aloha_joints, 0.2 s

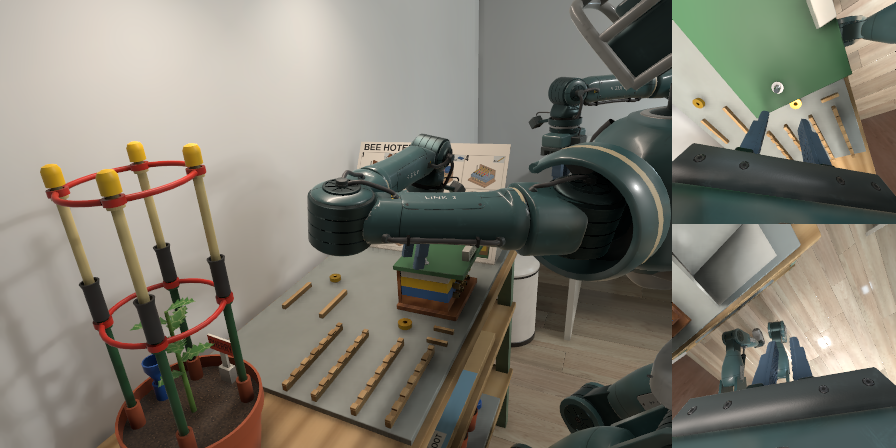R joints 118 63 -102 130 -72 91 65, 329 -228 194, 0 1 -100, 3 -100 -1, 18. L joints 102 58 -93 131 -91 96 -37, 361 231 154, 13 14 -98, -94 34 -7, 42. Torso joints 301. Base. Camera -236 798 566, 77 -51 -37, -58 -80 -11
[1.773, 1.017, -1.631, 2.288, -1.581, 1.681, -0.650, 0.38, 2.056, 1.103, -1.781, 2.277, -1.254, 1.596, 1.128, 0.16, 0.301, 0.000, 0.000, 0.000]

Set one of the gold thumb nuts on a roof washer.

[1.749, 1.082, -1.632, 2.266, -1.548, 1.661, -0.385, 0.38, 2.054, 1.103, -1.782, 2.277, -1.256, 1.594, 1.128, 0.16, 0.302, 0.000, 0.000, 0.000]
